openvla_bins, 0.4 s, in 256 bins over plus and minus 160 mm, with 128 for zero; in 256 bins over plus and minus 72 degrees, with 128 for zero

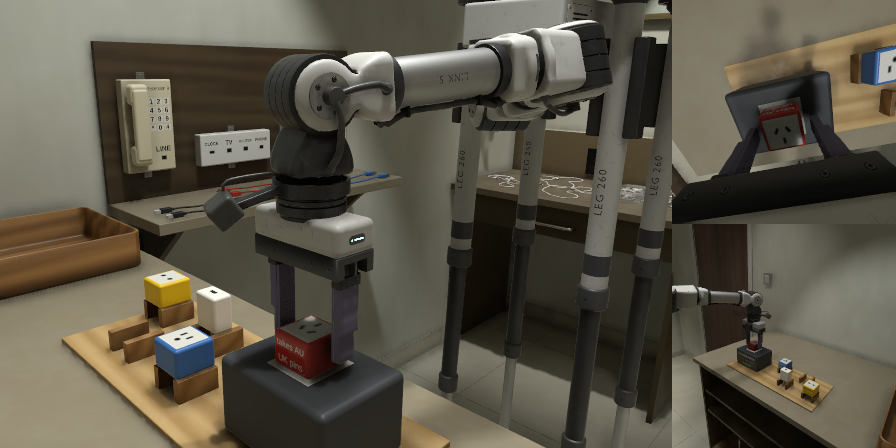R -23 105 539, -1 96 26, -71 -19 68, 70. Camera 368, 1 -96 -27

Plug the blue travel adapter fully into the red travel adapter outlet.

109 92 130 128 128 128 162
